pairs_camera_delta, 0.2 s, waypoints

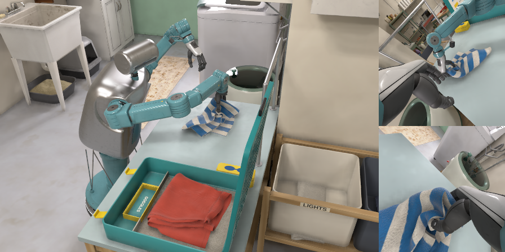R 162 -92 1950, -4 93 37, 32 -34 88, 35, tips 16 21 124, 21 71 125, 4 70 125. L 35 -317 1966, 3 82 57, -73 -37 58, 50, tips 15 -14 125, 21 -79 126, 4 -79 126. Base. Camera 1893, -4 -82 -57

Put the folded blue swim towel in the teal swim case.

R: position x=+2 y=-3 z=+4 grip=+7 thumb thumb_x=+0 thumb_y=-3 thumb_z=+0 index index_x=+0 index_y=+5 index_z=+0 middle middle_x=+0 middle_y=+4 middle_z=+0 | L: position x=+0 y=+0 z=+0 thumb thumb_x=+0 thumb_y=+0 thumb_z=+0 index index_x=+0 index_y=-1 index_z=+0 middle middle_x=+0 middle_y=+0 middle_z=+0
